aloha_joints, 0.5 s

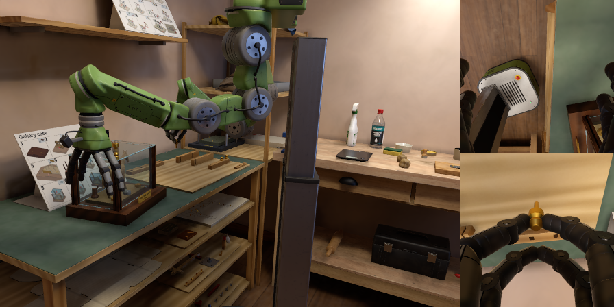R joints 22 -17 39 103 126 136 45, 442 -357 1012, 26 -16 -95, 49 87 -1, 8, tips 19 -13 146, 18 11 146, -18 5 145, -18 -6 145. L joints 35 -9 75 46 120 148 -119, 440 450 1046, 0 0 -100, 92 -39 0, 126, tips 18 74 147, 18 -74 147, -18 -74 147, -18 74 147. Torso joints 828. Base. Camera 0 1332 1356, 10 -97 -23, -99 -11 4
[0.612, -0.152, 1.311, 0.807, 2.086, 2.589, -2.072, 1.00, 0.018, 0.074, 0.147, 0.018, -0.074, 0.147, -0.018, -0.074, 0.147, -0.018, 0.074, 0.147, 0.386, -0.299, 0.676, 1.791, 2.203, 2.370, 0.788, 0.06, 0.019, -0.013, 0.146, 0.018, 0.011, 0.146, -0.018, 0.005, 0.145, -0.018, -0.006, 0.145, 0.828, 0.000, 0.000, 0.000]

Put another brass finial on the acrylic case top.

[0.613, -0.153, 1.312, 0.808, 2.087, 2.589, -2.073, 1.00, 0.018, 0.074, 0.147, 0.018, -0.074, 0.147, -0.018, -0.074, 0.147, -0.018, 0.074, 0.147, 0.113, -0.236, 0.838, 1.660, 2.088, 2.558, 0.594, 0.00, 0.019, -0.002, 0.141, 0.018, -0.005, 0.138, -0.018, -0.009, 0.138, -0.018, 0.010, 0.138, 0.828, 0.000, 0.000, 0.000]
